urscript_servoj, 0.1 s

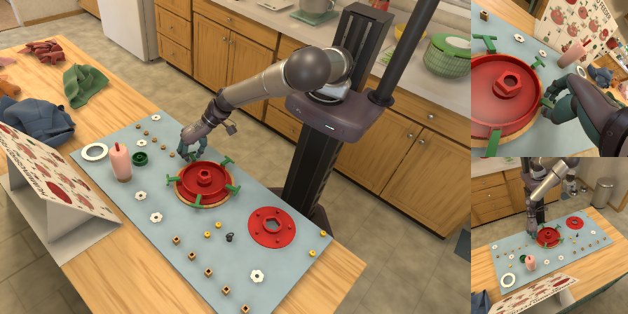R joints -10 68 -53 120 -41 -50 67, 446 -239 59, 3 -4 -100, 91 -42 4, 21, tips 15 29 124, 24 65 125, 6 65 125, -10 42 58, -22 40 53. Torso joints 798. Base. Camera 987 322 843, -58 -41 -71, -64 76 9
servoj([-0.1797, 1.1810, -0.9298, 2.0969, -0.7144, -0.8711, 1.1753])
rq_move(199)
set_thumb([0.015, 0.029, 0.124])
set_index([0.024, 0.065, 0.125])
set_middle([0.006, 0.065, 0.125])
set_ring([-0.010, 0.042, 0.058])
set_little([-0.022, 0.040, 0.053])
set_torso([0.798])
set_base([0.000, 0.000, 0.0000])

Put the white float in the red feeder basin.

servoj([-0.1824, 1.1789, -0.9301, 2.0987, -0.7145, -0.8695, 1.1758])
rq_move(196)
set_thumb([0.015, 0.028, 0.124])
set_index([0.024, 0.066, 0.126])
set_middle([0.006, 0.064, 0.126])
set_ring([-0.010, 0.041, 0.064])
set_little([-0.022, 0.040, 0.057])
